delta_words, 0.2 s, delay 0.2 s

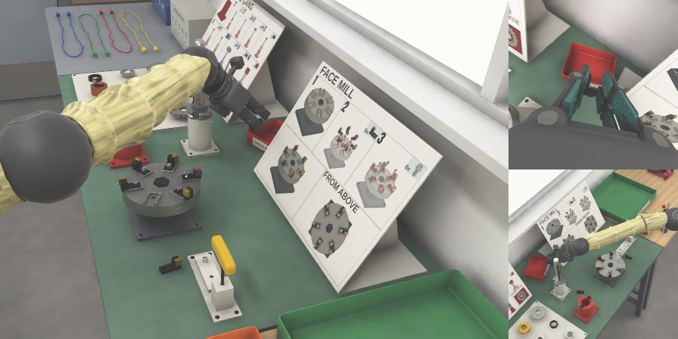R 33 582 1146, 55 69 47, 65 0 -76, 22. Camera 700, 3 54 84, 100 -5 0

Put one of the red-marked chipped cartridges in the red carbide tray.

R right 44 down 34 away 71 ccw 1 close 22
